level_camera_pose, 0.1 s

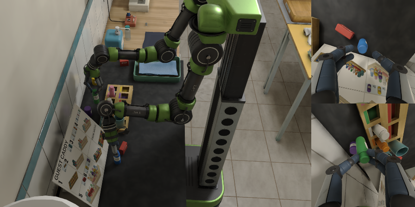R -314 1255 1226, 4 96 -29, 93 -14 -33, 16, tips 0 -16 145, 12 16 147, -12 18 146. L -168 1291 865, 9 100 2, 20 0 -98, 43, tips 0 31 145, 12 -29 147, -12 -29 146. Base. Camera 1416, 2 74 67, 100 -2 0
R421814556504596471593486467016t500500500i500500500m500500500 L458823466509600502520500402043t500500500i500500500m500500500 B500500500

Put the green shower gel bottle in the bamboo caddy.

R425816564509595471598486485002t500509497i500492497m500493498 Lt500499500
